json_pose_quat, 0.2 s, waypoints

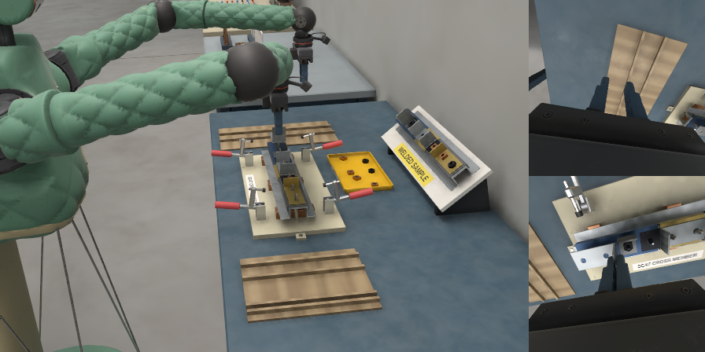R 720 165 138, 0 -1 -100, -1 -100 1, 2. L 863 548 172, 0 -1 -100, 0 -100 1, 26. Base. Camera 518 -1413 748, 9 90 -43, 99 -11 -4
{"right": {"position": [0.720, 0.165, 0.138], "rotation": [0.005, 1.000, -0.004, 0.001], "gripper": 0.002}, "left": {"position": [0.863, 0.548, 0.172], "rotation": [0.003, 1.000, -0.002, 0.001], "gripper": 0.026}, "base": [0.000, 0.000, 0.000]}

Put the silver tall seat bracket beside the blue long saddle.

{"right": {"position": [0.719, 0.165, 0.135], "gripper": 0.000}, "left": {"position": [0.864, 0.548, 0.171]}}
